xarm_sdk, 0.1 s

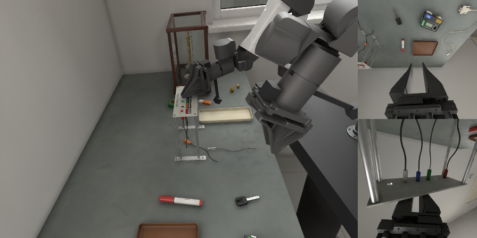R 513 -186 988, 95 29 -13, -29 96 2, 12. L 368 230 1090, 50 0 -87, 0 100 -1, 25. Camera 554 592 1445, -1 -81 -58, -99 9 -11
right.set_servo_cartesian([512.6, -185.9, 988.2, 171.3, 82.7, -171.9])
right.set_gripper_position(134)
left.set_servo_cartesian([367.5, 229.9, 1089.9, -179.6, 29.9, -179.6])
left.set_gripper_position(282)

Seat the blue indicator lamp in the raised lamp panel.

right.set_servo_cartesian([512.5, -185.9, 988.3, 171.3, 82.6, -171.8])
right.set_gripper_position(304)
left.set_servo_cartesian([367.4, 230.0, 1090.0, -179.6, 29.9, -179.6])
